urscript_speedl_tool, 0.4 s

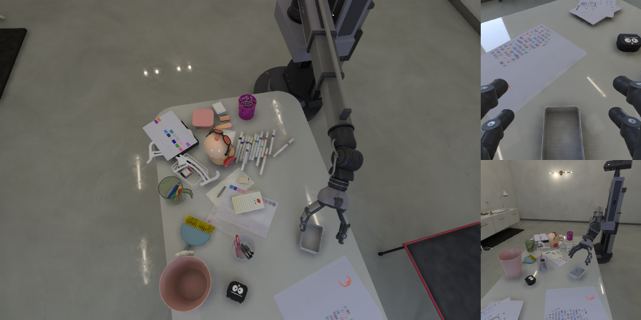R 299 867 184, -25 57 -79, -95 0 31, 106, tips 18 -61 147, 18 61 147, -18 61 147, -18 -61 147. Camera 1009, 4 89 45, 100 -4 0

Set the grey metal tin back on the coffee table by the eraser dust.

speedl(in_tool([-0.001, 0.000, -0.001, 0.00, -0.02, 0.00]), a=5)
rq_move(41)
set_thumb([0.000, 0.000, 0.000])
set_index([0.000, 0.000, 0.000])
set_middle([0.000, 0.000, 0.000])
set_ring([0.000, 0.000, 0.000])
